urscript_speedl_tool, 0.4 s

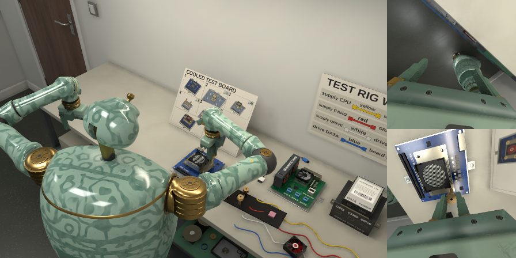R 65 1039 1061, 0 100 0, 63 0 78, 22. L -495 918 1103, 0 100 0, 96 0 -27, 110. Base. Camera 1981, -1 64 77, 100 2 0

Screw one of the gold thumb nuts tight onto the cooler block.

speedl(in_tool([0.000, 0.000, 0.022, 0.00, 0.00, 0.00]), a=5) # right
rq_move(217) # right
speedl(in_tool([0.000, 0.000, 0.000, 0.00, 0.00, 0.00]), a=5) # left
rq_move(0) # left
set_base([0.000, 0.000, 0.000])
